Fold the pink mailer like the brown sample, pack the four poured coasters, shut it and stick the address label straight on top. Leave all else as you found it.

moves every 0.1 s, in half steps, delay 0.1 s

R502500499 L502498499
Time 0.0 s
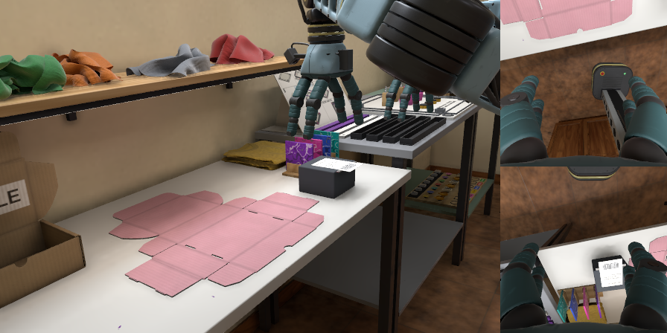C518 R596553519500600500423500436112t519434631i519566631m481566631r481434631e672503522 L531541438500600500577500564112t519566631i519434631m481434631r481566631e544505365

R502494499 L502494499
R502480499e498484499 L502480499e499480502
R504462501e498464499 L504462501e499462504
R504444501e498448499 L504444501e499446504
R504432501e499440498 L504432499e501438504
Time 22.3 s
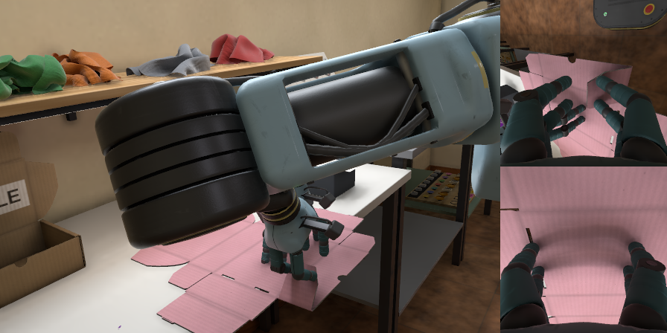C518 R516604449500600500438500422112t519435631i519566631m481566631r481434632e579525485 L520593415532585542448553433030t519523631i519477631m481477631r481523631e489521319

Rm500497501 L521538524t499499500r500501500
L511522511497500503500
L494478490
Ri500494501r500505501 L475434469500500500500t500494500i500504500m500505500r500495500
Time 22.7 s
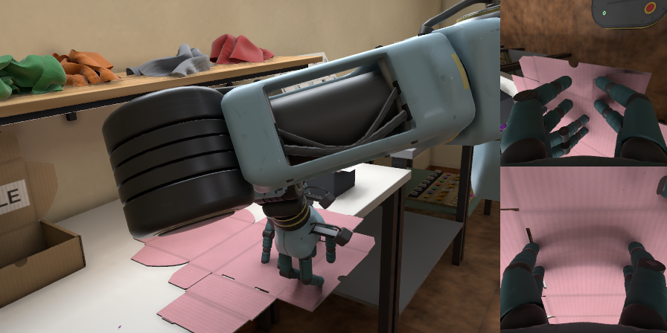C518 R516604449500600500438500422112t519435632i519566631m481566631r481434631e579525485 L523598418530587540447550432029t518523631i519477631m481477631r481523631e486524328

L449408449
Rt500503501 L428404436t501495500i500504500m500505500r500495500
L407418438t501496500i500504500m500505500r500495500
L389440450i500504500m500505500r500495500
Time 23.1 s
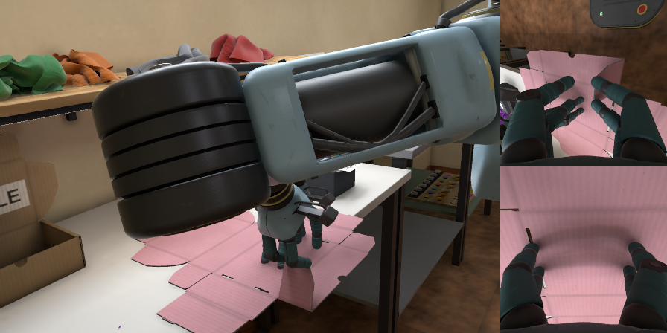C518 R516605449500600500438500422112t518434631i519566631m481566631r481434631e579525485 L514585410530587540447550432020t518517631i519481631m481482631r481518631e489518317

Ri500495502 L373468473t500498500i500504500
Rm500497500r500505502 L360494496t500495498i500506498m500507497r500493497
L355518517t500486494i500520492m500520491r500480491e479504542
L359536533t500501500i500501500m500500501r500501500e470510568
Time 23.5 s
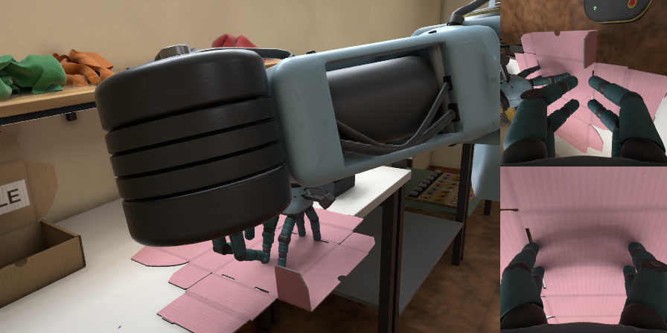C518 R516605449500600500438500422112t518434631i519566631m481566631r481434631e579525485 L494580406531586540447550432010t519512630i519486630m481488630r481512630e492516311

Ri500495502 L367550550t500504502i500497502r500505502e466518588
L374562562e465526611
L378568571m500496501
Rm500498501 L386568571m500498500
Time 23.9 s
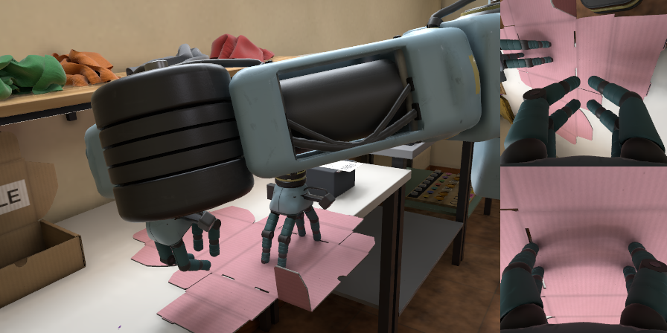C518 R516605449500600500438500422112t518434631i519566631m481566630r481434631e579525485 L473588414532586540447551432010t519513631i519487630m481487631r481513630e487518323

Rm500498502r500506503 L418550553
Ri500496502
L484512514
hold
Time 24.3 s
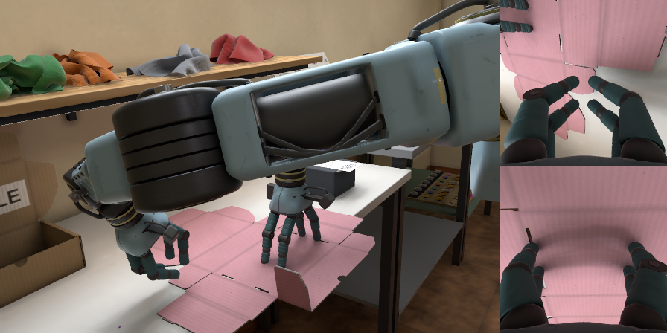C518 R516605449500600500438500422112t519434631i519566631m481566631r481434631e579525485 L460596422532586540447551432011t519514631i519487631m481486631r481514631e485524340

L499502502
Rm500497501
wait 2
L500500500
Rr500506501 L499502502
Rt501503501
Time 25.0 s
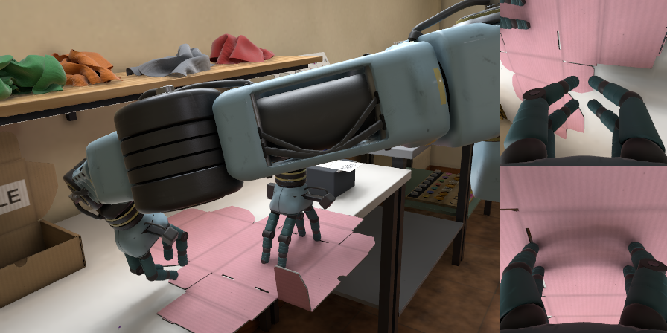C518 R516605449500600500438500422112t518434631i519566631m481566631r481434631e579525485 L460596422531586540447550432011t519514631i519487631m481486631r481514631e485524340

hold
Rr500505502
hold
Rt500503501
hold
L502512501
L504534501
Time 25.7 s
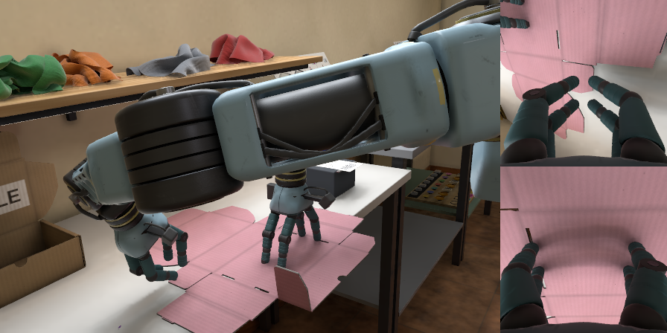C518 R516605449500600500438500422112t519434631i519566631m481566631r481434631e579525485 L460597422531586540447550432011t519514631i519487631m481486631r481514631e485524341

L506546502
L507540506
L510524511
L512510516
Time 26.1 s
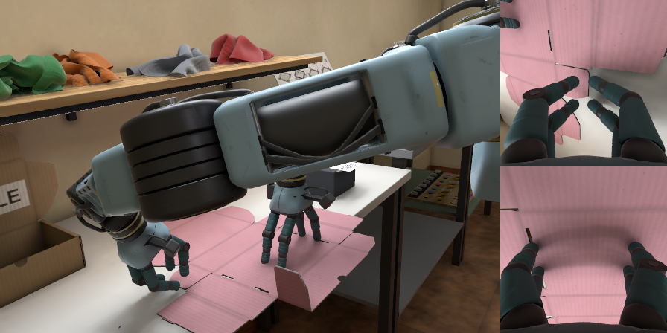C518 R516605449500600500438500422112t519434631i519566631m481566631r481434631e579525485 L460602422531586540447550432011t519514631i519487631m481486631r481514631e485527342

L516504519
L516502519
Rt500502501 L513496514t500501500
L511490511
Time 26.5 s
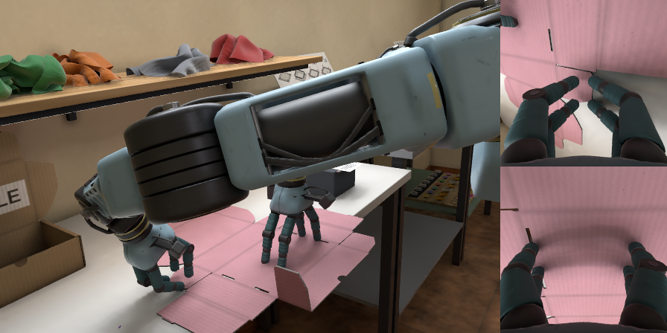C518 R516605449500600500438500422112t519434631i519566631m481566631r481434631e579525485 L462603425530587540447550432011t519514631i519487631m481486631r481514631e485528344

L510480509
L508470508r500498500e496480499
Rt500503501 L510460509e497480495
Ri500497501 L513452514t499496499r500496499e497478495
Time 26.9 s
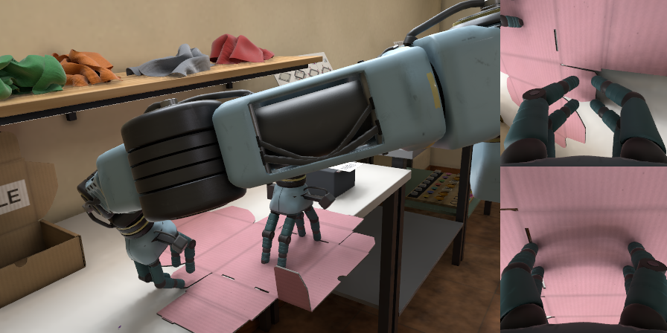C518 R516605449500600500438500422112t519434631i519566631m481566631r481434631e579525486 L462601425530587539447550431015t519517632i519487631m481486631r481517632e485527343

L518450519t499495499r500495499e496478499
Rm500498500 L522448526t500494499r500494499
L528452534
L536458545t500494498r500494498
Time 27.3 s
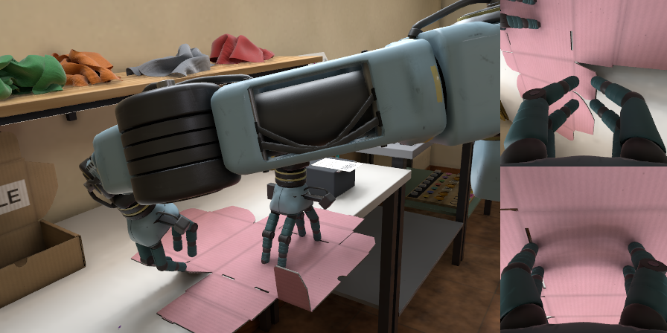C518 R516605449500600500438500422112t519434631i519566631m481566631r481434631e579525485 L464593427530587539447550431013t518516632i519487631m481486631r481516632e484523343

Rm500499501 L542470552r500496499
Ri500497501 L547482558
Rt500503501 L548496560
Rr500506502 L548510560t500502501r500503501
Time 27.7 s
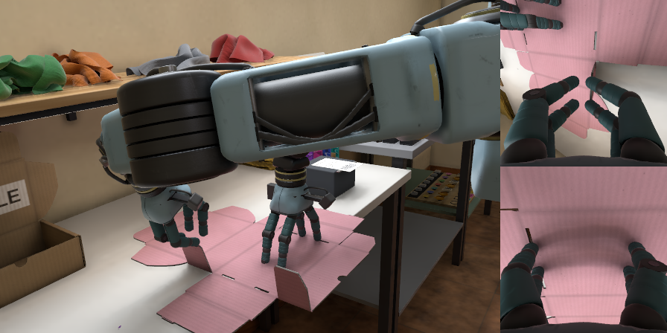C518 R516605449500600500438500422112t519434631i519566631m481566631r481434631e579525485 L469587434530587539447550432007t518509629i519487631m481486631r481509629e484521346

Rm500498501 L545526557t500504502r500505502e506510549
L540542552t500505502r500506502
L532554542t500507503r500507502
Rt500502501r500505502 L525564529t500508503r500509503
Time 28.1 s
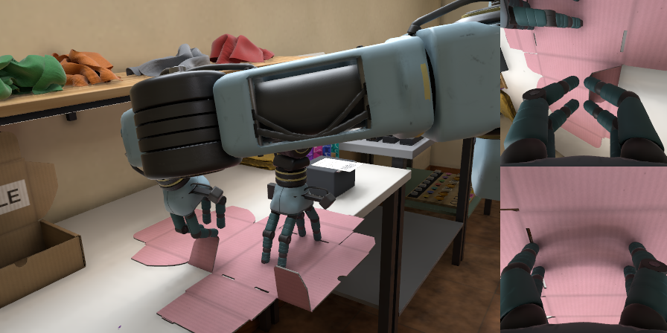C518 R516605449500600500438500422112t519435631i519566631m481567631r481435631e579525485 L477590444531586540447550432005t518508629i519487631m481486631r481507629e485522353

Ri500496502m500497501 L515558521r500509503
L511542511t500503501r500502501
R504502499 L502504501t500501500
R504486499 L491454485t500499499
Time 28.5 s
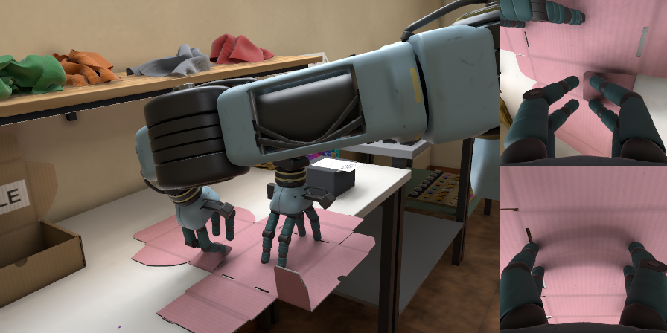C518 R516605449500600500438500422112t519434631i519566631m481566631r481434631e579525485 L480599448531586540447550432012t518515632i519487631m481486631r481515632e486526357

R514466510t500513500i500487500m500487500r500513500 L500416469498500501500t500512499i500488500m500488500r500511499e485450457
R534444530t500511500i500488500m500488500r500511500e532466535 L529398454495500505500t500524499i500476500m500476500r500525499
R553430549500498500500t500510499i500491499m500490499r500509499 L569422450482500514500t500533500i500466500m500466500r500535499
R569426562t500510499i500491499m500490499r500509499 L604470459462500527500t500536500i500461500m500461500r500539500
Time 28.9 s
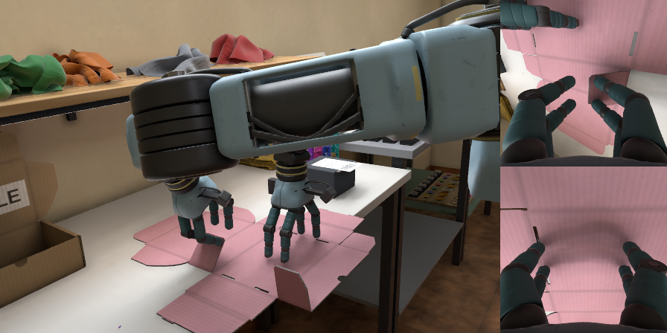C518 R517601451500600500438500422096t519444632i519557632m481557632r481444632e581523488 L479590444530587539447549431032t518525631i519478631m481477631r481524631e484520352

R578436564t500511499i500490499m500489499r500510499 L623524473444500541500t500529500i500466499m500467499r500532499
R586450566t500511500i500490500m500488500r500510500 L626564484435500549500i500478499r500520499
R595462564t500512500i500489500m500487500r500511500 L604582488443500545500t500508499
R602472562t500513500i500488500m500487500r500512500e608476545 L571588490
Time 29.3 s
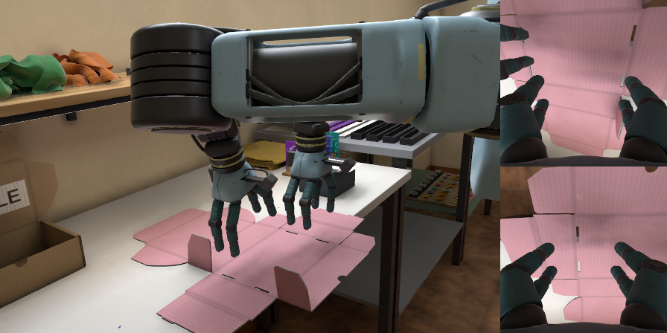C518 R529590460500600500439500421074t519456631i519546631m481546631r481454631e594517497 L496590438513598516440521422109t518564631i519438632m481438632r481563632e485511357

R595482548495500503500t500512500i500489500m500488500r500511500 L539580492483500516500
R572492525487500509500t500512500i500488500m500488500r500511500 L518568494
R550500505479500515500t500505500i500488500m500488500r500512500 L507550496
R536504497475500518500t500505500i500489500m500495500r500510500
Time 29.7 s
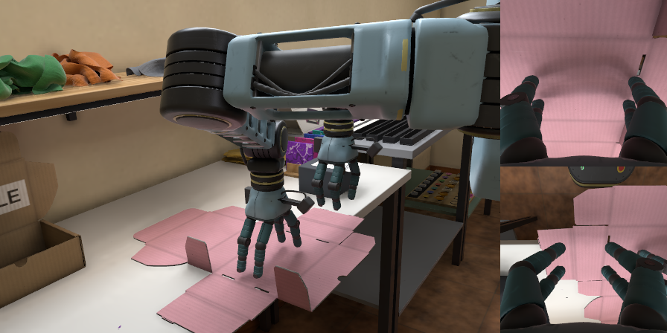C518 R543587469497600497439496421047t519471631i519534631m481532631r481467631e611514503 L505603437500600500439500421112t518566631i519434631m481434631r481566631e489514370

R531506494472500520500t500504500i500494500m500495500r500506500 L501514498
R529508493472500520500t500505499i500492498m500493498r500508498
R529508493472500521500t500516495i500477492m500475492r500524492
R527508493472500521500t500501500i500499500m500499500r500501500 Lt500499501
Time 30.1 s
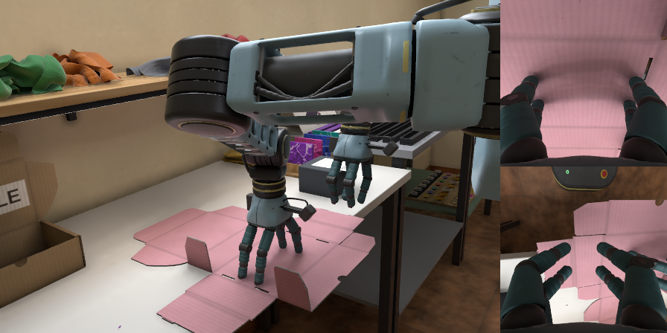C518 R548588468487598483440479423031t519477631i519524631m481524631r481476631e624516505 L505605437500600501439500421112t518567631i519434631m481434631r481567631e489516370

R527508493472500521500t500497501
R527510491472500521500 Lr500498501
R527508491472500521500t500496501
R527508491472500521500 Lm500499501
